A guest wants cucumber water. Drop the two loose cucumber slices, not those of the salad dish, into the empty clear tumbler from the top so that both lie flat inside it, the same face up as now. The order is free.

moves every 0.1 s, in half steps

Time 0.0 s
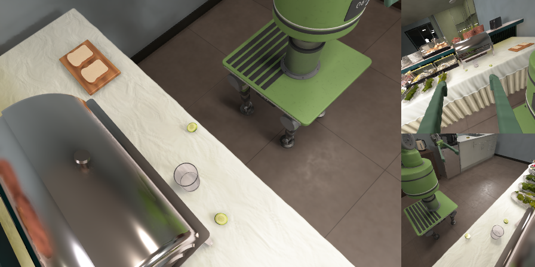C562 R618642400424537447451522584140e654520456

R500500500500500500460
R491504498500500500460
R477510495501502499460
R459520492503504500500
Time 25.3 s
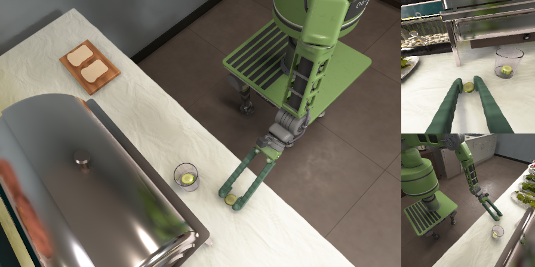C562 R489726302438551441431500572038e554594384

R512502522
R506502511
hold
R500500500
hold
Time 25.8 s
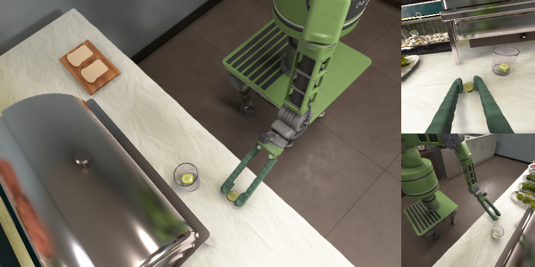C562 R491726304438551441431500572038e555593384

R499500499499500501522
hold
R500500500500504500500
R500500500500510497500
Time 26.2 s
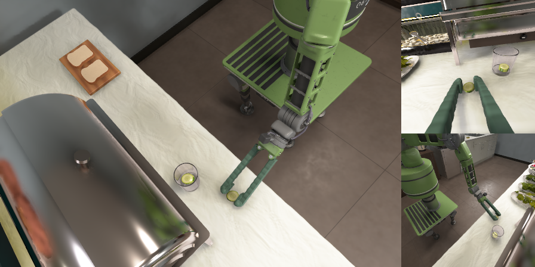C562 R490726304437551441432500573038e555594384

R500500500499518499500
R497498500500526500500
R499498501503534500500
R499498501501538499500
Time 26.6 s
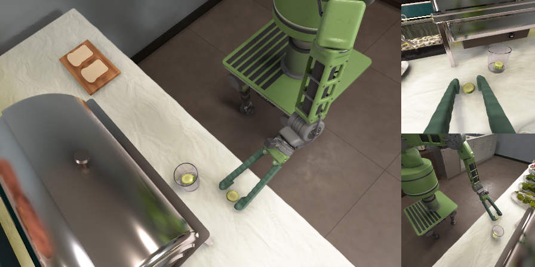C562 R490725304428551454446500584060e562596381

R500500503501538499500
R500500503501538499500
R499500504501538499500
R499498504500538497500
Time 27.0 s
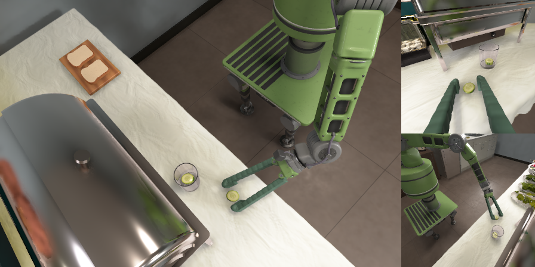C562 R490725304418552476472500596060e570604379

R499498504499536499500
R499500504500532500500
R502502504501528499500
R501500501499520499500
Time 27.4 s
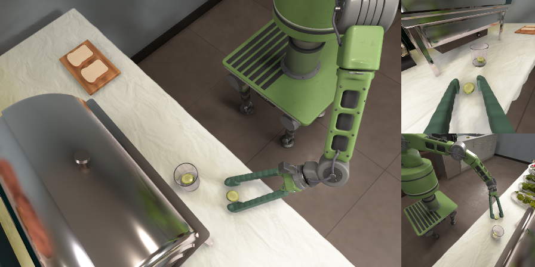C562 R490725305416554497496500600060e573619380

R500500500497512500500
hold
R500500500
hold
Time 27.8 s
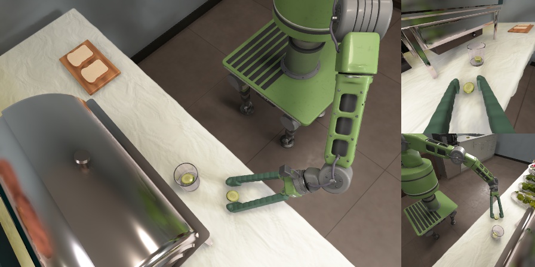C562 R490725305416554501502501600060e574624381

R500500500500500500500
hold
hold
hold
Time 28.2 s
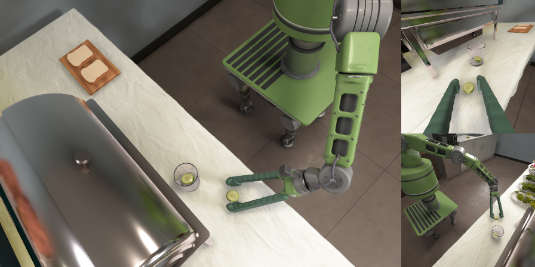C562 R490725305416554501502501600060e574625381

R499502499501502501500
R497506497
R499508499500502500500
R499502501500502500500
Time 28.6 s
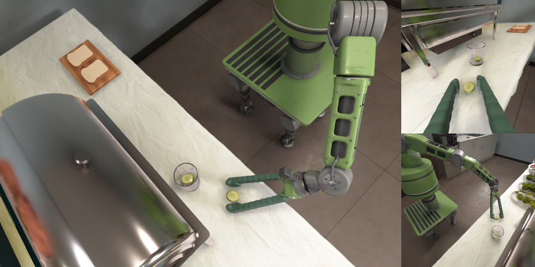C562 R490726305416554503504500600060e574630383

hold
R500502500
hold
hold
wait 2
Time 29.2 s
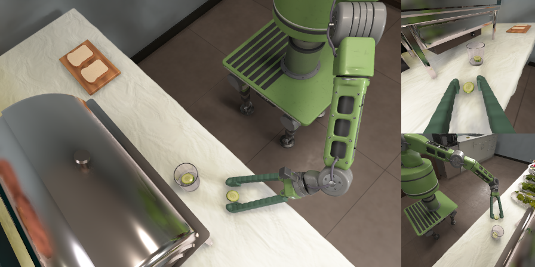C562 R490726305416554503504500600060e574631383

R500498500500500500490
R500494500500500500490
R499494499500500500473
hold
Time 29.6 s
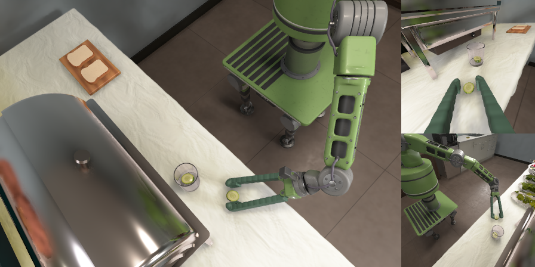C562 R490725305416554503504500600048e574630383

R500500500
hold
hold
hold
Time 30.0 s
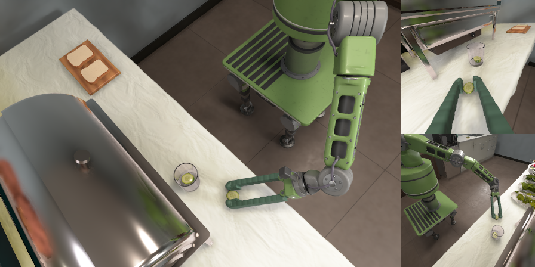C562 R490725305416554503504500600034e574630383

R500486500
R500474500
R500462500
R500460500501500499500
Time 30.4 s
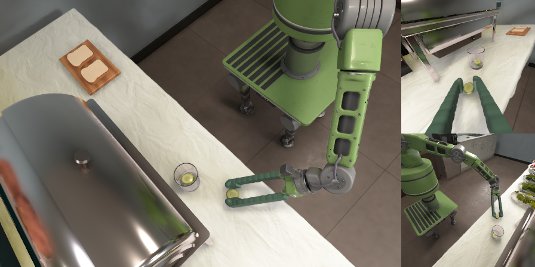C562 R490719305416554503504500600033e574622381

R500466500
R499478501
R500490500
hold
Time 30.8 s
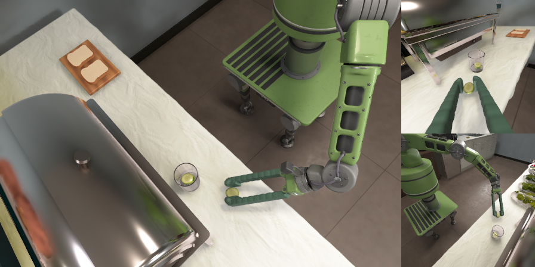C562 R490715305416554503504500600033e574615380

hold
hold
R489490506500500497500
R476478511500498494500
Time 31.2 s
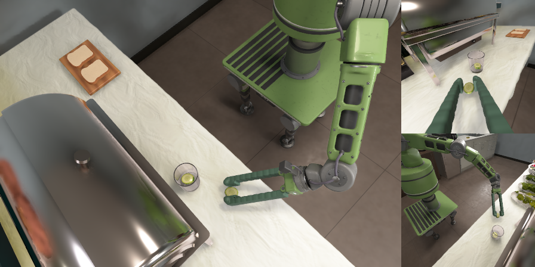C562 R488714306417555503503500600033e573613379

R462464514500496489500
R453456519501494484500
R440446524501494482500
R429442530501494479500
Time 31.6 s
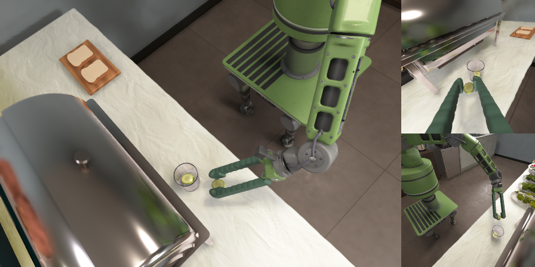C562 R477704310423564499498500600033e564592381

R418448533501492479500
R414462535502492480500
R419482532502494480500
R429498527502496483500
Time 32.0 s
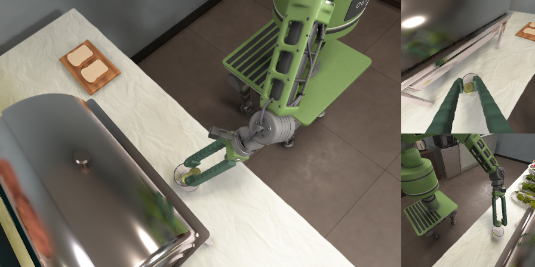C562 R459697317434575495493500600033e549577389

R443506521501496487500
R458508516500496492500
R475506510
R489504503501498499500
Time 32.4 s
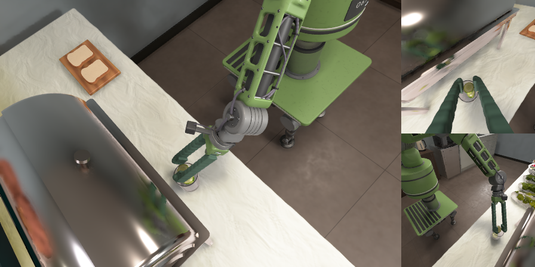C562 R451699320438578494491500600033e542577393

R496502502
hold
hold
hold
hold
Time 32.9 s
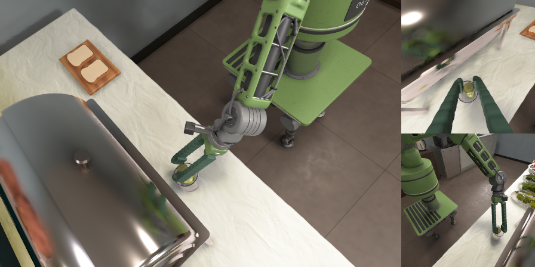C562 R451699321438578494490500600033e541577393

R501510499
R503522497
R501522499
R500514500
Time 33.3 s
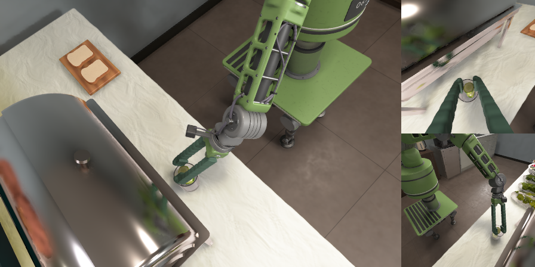C562 R451702320438578494490500600033e541580392

hold
hold
hold
R500500500499500499527
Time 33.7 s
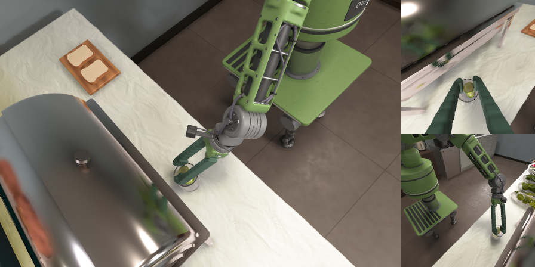C562 R451703320438578494490500600033e541581392

hold
hold
hold
hold
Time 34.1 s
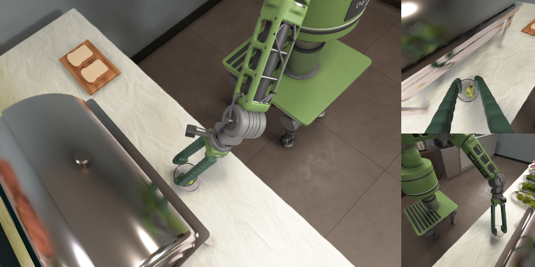C562 R451703320439579494490500600049e541580393

hold
hold
hold
hold
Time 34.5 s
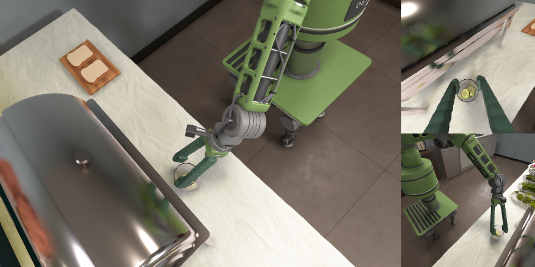C562 R451703320439579494490500600060e541580393

hold
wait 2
R500498500500498506540
R500496500500496511540
R501494499498494517540
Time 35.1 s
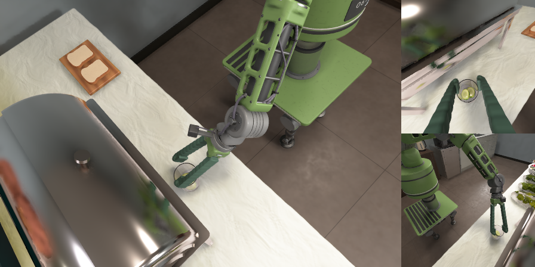C562 R451702320436576493489500599060e542580392

R501494499497492521540
R503492500495490526540
R503490500495488528540
R503490497494488530538
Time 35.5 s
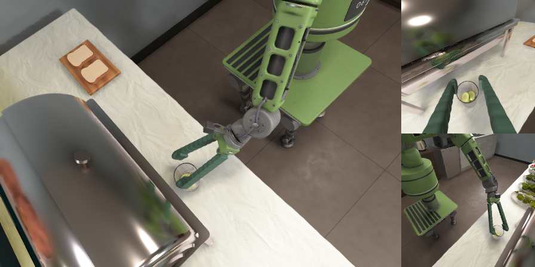C562 R452701320424563486482500598077e545578391

R503492494493488531500
R504496493493488531500
R502500491491488530500
R501502493491488527500
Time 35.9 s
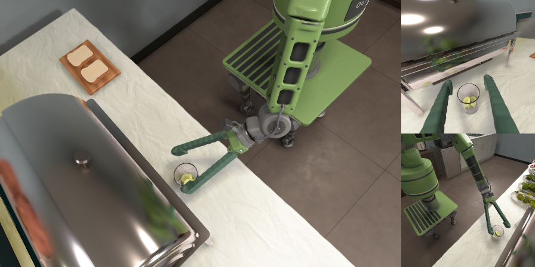C562 R452700319413544476473500596106e548584388

R504504496491490524500
R503502497492492520500
R501502496495494514500
R499502499498498509500
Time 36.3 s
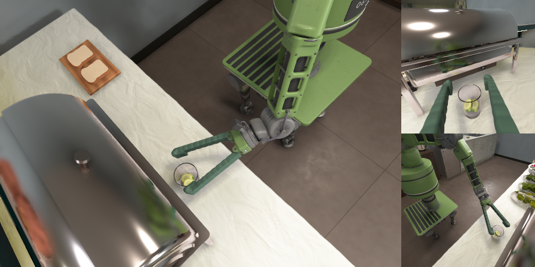C562 R453700318410530468467500594106e548592387

R500500500499498504500
hold
hold
hold
